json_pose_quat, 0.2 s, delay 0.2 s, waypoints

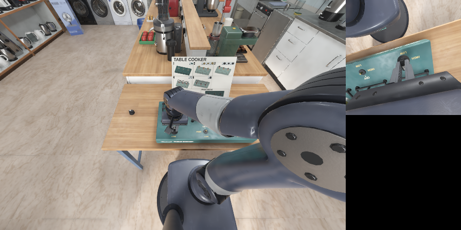R 291 145 136, 0 0 -100, 0 100 0, 11. Base. Head 0 55. Camera 12 154 655, 57 0 -82, 0 -100 0
{"arm": {"position": [0.291, 0.145, 0.136], "rotation": [0.001, 0.002, -1.000, -0.001], "gripper": 0.011}, "base": [0.000, 0.000, 0.000], "head": [-0.002, 0.959]}

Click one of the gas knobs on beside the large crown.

{"arm": {"position": [0.291, 0.145, 0.135], "rotation": [0.001, 0.001, -1.000, -0.002], "gripper": 0.000}, "base": [0.000, -0.001, 0.000], "head": [0.005, 0.942]}
